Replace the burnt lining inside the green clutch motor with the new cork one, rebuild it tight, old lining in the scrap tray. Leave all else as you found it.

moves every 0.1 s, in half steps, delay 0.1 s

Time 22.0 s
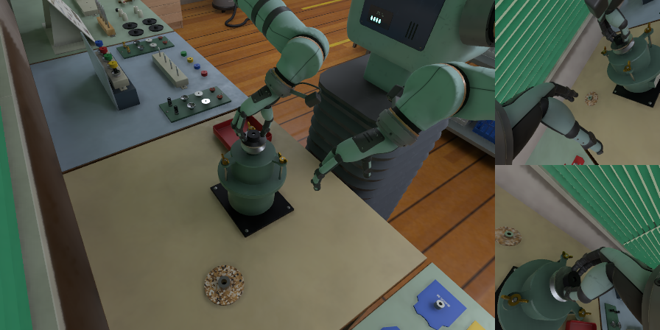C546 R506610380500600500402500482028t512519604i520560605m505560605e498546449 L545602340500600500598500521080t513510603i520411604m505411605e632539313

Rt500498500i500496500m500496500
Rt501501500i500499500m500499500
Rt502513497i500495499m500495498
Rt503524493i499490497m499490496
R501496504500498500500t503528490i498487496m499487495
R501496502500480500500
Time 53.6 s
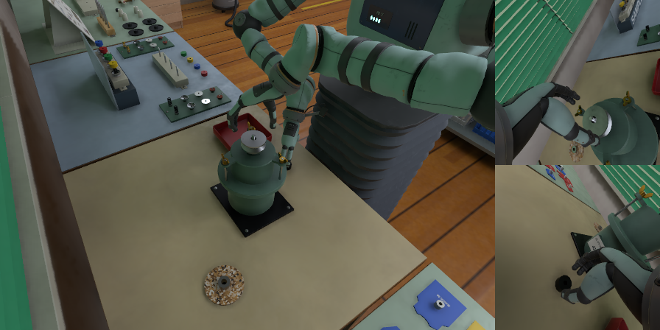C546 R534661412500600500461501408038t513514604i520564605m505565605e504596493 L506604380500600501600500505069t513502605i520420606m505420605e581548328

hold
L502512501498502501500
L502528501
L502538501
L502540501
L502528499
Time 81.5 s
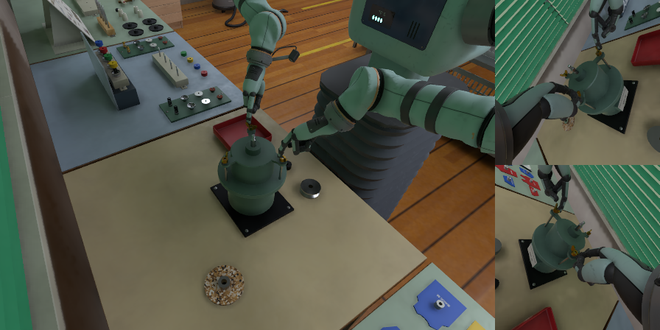C546 R506619414500600500454500411000t527566580i525588603m505534554e490550500 L533619370499600500600501505000t527434579i521411603m504466554e602555316

R517496468i498504499 L524498468i503498499
R529494485i500504499 L543496485i500497499
R531494499 L551496503
R520494504i502503499 L540496521
Ri502503499 L523496533i499500500
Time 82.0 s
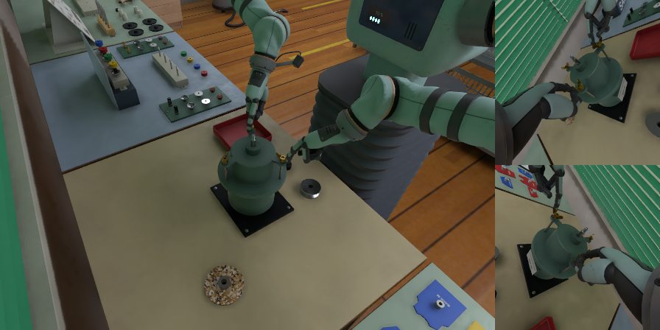C546 R509619409500600500453500412000t527566580i520593602m505534554e489551493 L540619366500600500600500504000t527434579i525408602m504466554e610553314

R503498503i503501499 L501498531
R503498503 L489498520
Ri504499500 L490498509
L496498501
Ri504498500
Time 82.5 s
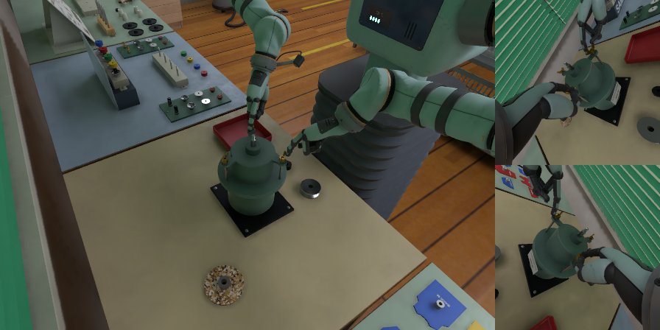C546 R509620409500600500453500412000t527566580i522595601m505534554e489551493 L539619372500600499600500504000t527434579i524408602m504466554e606556315

Ri504497501 L504496499
Ri505497501
hold
Ri503497501
Ri502497501
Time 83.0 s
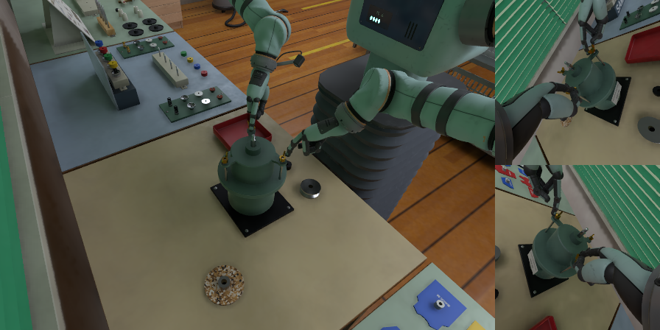C546 R509619409500600500453500412000t527566580i526593601m505534554e489551493 L539619371500600499600500504000t527434579i524408602m504466554e607555315

Ri499499500
R514498510i497500500
R525498520i497501500
R519498530
R507498536
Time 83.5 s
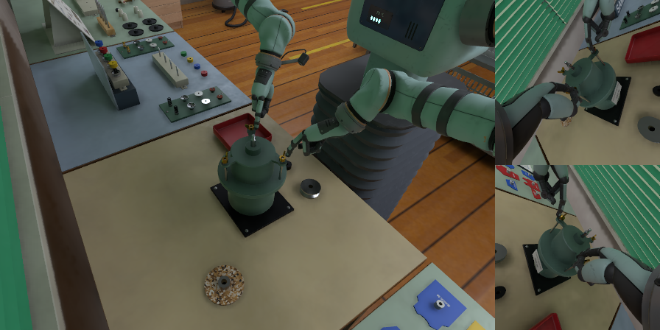C546 R513619412500600500454500411000t527566580i524592602m505534554e489552494 L539619371500600500600500504000t527434579i524408602m504466554e607555315

R488498531
R472496519
R466496500
R467498481
R480498468
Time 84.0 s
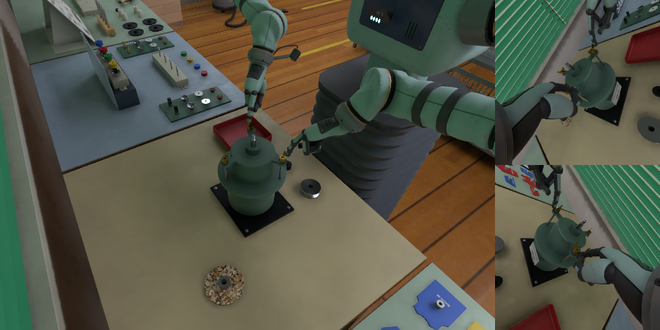C546 R507619416500600500453500411000t527566580i524592602m505534554e490550501 L539619372500600499600500504000t527434579i524408602m504466554e607555315

R497496461
R515496466
R528496477e496502466
R536496495
R538498514
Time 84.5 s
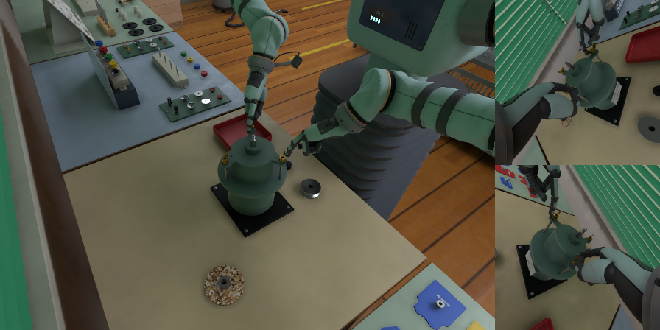C546 R509619408500600500453500412000t527566580i524592602m505534554e489551493 L539619371500600500600500504000t527434579i524408602m504466554e606555315

R530498529
R516496539
R499498538
R485498532
R480498517
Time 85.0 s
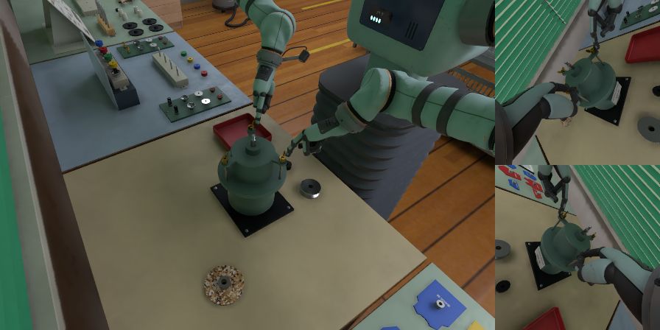C546 R512619416500600500453500412000t527566580i524592602m505534554e489551497 L539619371500600500600500504000t527434579i524408602m504466554e607555315

R482498501
R490498495
hold
hold
hold
